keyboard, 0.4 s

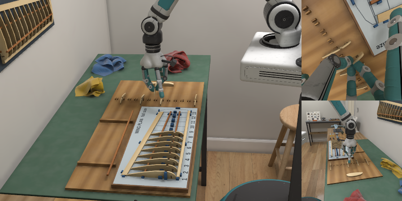R -22 757 1587, 0 99 -10, -100 0 6, 2, tips 0 -8 146, 99 -33 140, 6 7 147, -6 7 147, -100 -32 140. Base. Camera 840, -2 46 89, 100 5 0

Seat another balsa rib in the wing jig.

> d12 r6 s46 q16 x2 index -3 2 2 middle 1 0 0 little 3 1 2
